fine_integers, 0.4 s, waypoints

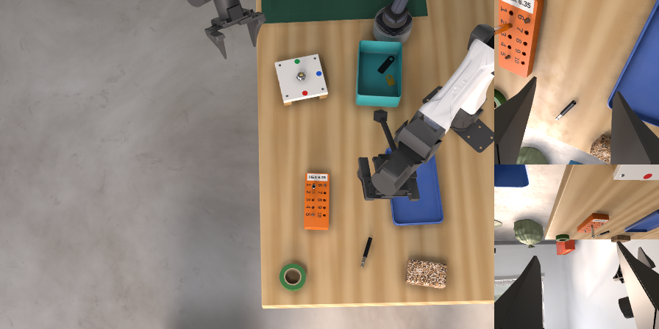R 395 -153 177, 23 69 -68, -96 26 -7, 75. L 362 287 125, 26 -9 -96, -77 59 -27, 75. Camera 866 568 1627, -19 -31 -93, -75 65 -7
39502,-15256,17705,-14836,18758,5694,7500,36187,28651,12500,-13133,26201,-3029,7500

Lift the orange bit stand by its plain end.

41164,-8758,19505,-16605,15569,7383,7500,38253,29506,12000,-3632,29282,-1946,7500
